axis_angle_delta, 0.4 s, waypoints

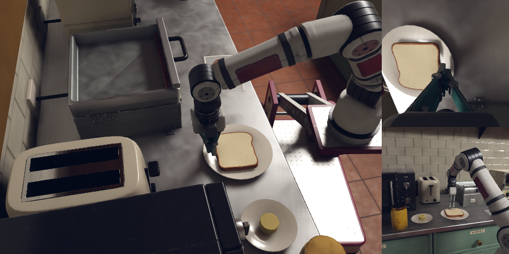R 461 -500 50, 0 9 -100, 13 -99 -9, 0. Camera 1100 -551 881, -65 0 -76, 0 100 -1

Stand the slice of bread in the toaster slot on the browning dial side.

position: 0.2 -0.2 -1.0; rotation: 0.91 0.01 -0.40 0.4
